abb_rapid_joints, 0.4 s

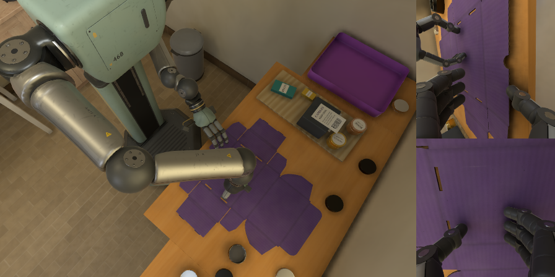R joints 87 7 -116 68 -63 7 61, 581 -48 20, 1 1 -100, -3 100 1, 55, tips 0 -37 145, 23 36 146, 0 36 146, -23 36 147. L joints -31 -4 -32 127 31 -42 -28, 420 43 46, 76 -18 -62, -61 14 -78, 63, tips 0 41 144, 23 -39 147, 0 -39 147, -23 -39 147. Torso joints 783. Base. Camera 618 -241 957, -24 28 -93, 75 66 0
T_ROB_R: MoveAbsJ [87.2,6.9,-116.4,67.7,-63.5,7.1,61.2], vmax, fine, tool0;
T_ROB_R: g_MoveTo 55.2;
T_ROB_R: Set_thumb [0.0,-37.2,144.7];
T_ROB_R: Set_index [23.0,35.6,146.2];
T_ROB_R: Set_middle [0.0,35.6,146.3];
T_ROB_R: Set_ring [-23.0,35.9,146.5];
T_ROB_L: MoveAbsJ [-31.2,-3.6,-32.3,126.8,30.6,-42.0,-28.0], vmax, fine, tool0;
T_ROB_L: g_MoveTo 62.5;
T_ROB_L: Set_thumb [0.0,40.9,144.2];
T_ROB_L: Set_index [23.0,-39.3,146.7];
T_ROB_L: Set_middle [0.0,-39.3,146.7];
T_ROB_L: Set_ring [-23.0,-39.3,146.7];
Set_torso [782.8];
Set_base [0.0,0.0,0.0];

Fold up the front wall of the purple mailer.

T_ROB_R: MoveAbsJ [85.7,6.7,-117.5,67.3,-62.1,6.7,59.3], vmax, fine, tool0;
T_ROB_R: g_MoveTo 52.4;
T_ROB_R: Set_thumb [0.0,-37.3,145.7];
T_ROB_R: Set_index [23.0,41.1,147.5];
T_ROB_R: Set_middle [0.0,33.6,146.8];
T_ROB_R: Set_ring [-23.0,34.5,146.7];
T_ROB_L: MoveAbsJ [-29.4,-3.8,-31.5,126.9,30.2,-43.4,-28.1], vmax, fine, tool0;
T_ROB_L: g_MoveTo 67.6;
T_ROB_L: Set_thumb [0.0,45.0,146.0];
T_ROB_L: Set_index [23.0,-39.1,146.9];
T_ROB_L: Set_middle [0.0,-39.1,146.9];
T_ROB_L: Set_ring [-23.0,-39.1,146.9];
Set_torso [781.1];
Set_base [0.0,0.1,0.0];
